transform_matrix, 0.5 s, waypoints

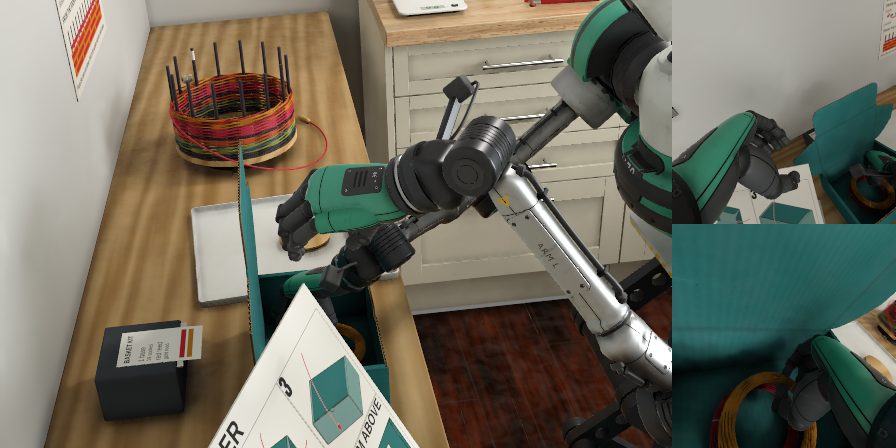R 613 13 33, 21 10 -97, 77 -63 10, 3, tips 18 33 107, 18 57 108, 7 45 65, -10 42 58, -22 41 52. L 568 249 351, 20 -44 -88, -94 16 -30, 39, tips 15 -20 124, 21 -73 125, 4 -73 125, -12 -74 122, -27 -76 109. Base. Camera 607 1091 856, -5 -86 -51, -99 9 -6
right matrix: 0.605 0.768 0.210 0.613 0.769 -0.632 0.096 0.013 0.207 0.104 -0.973 0.033; gripper: 0.003; thumb: 0.018 0.033 0.107; index: 0.018 0.057 0.108; middle: 0.007 0.045 0.065; ring: -0.010 0.042 0.058; little: -0.022 0.041 0.052
left matrix: -0.266 -0.942 0.203 0.568 -0.885 0.155 -0.438 0.249 0.382 -0.296 -0.876 0.351; gripper: 0.039; thumb: 0.015 -0.020 0.124; index: 0.021 -0.073 0.125; middle: 0.004 -0.073 0.125; ring: -0.012 -0.074 0.122; little: -0.027 -0.076 0.109
base: 0.000 0.000 0.000

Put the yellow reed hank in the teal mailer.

right matrix: 0.604 0.769 0.211 0.613 0.769 -0.631 0.098 0.013 0.208 0.103 -0.973 0.022; gripper: 0.000; thumb: 0.018 0.036 0.105; index: 0.019 0.051 0.105; ring: -0.010 0.041 0.058; little: -0.021 0.040 0.053
left thumb: 0.015 -0.019 0.124; index: 0.021 -0.073 0.126; little: -0.028 -0.076 0.109
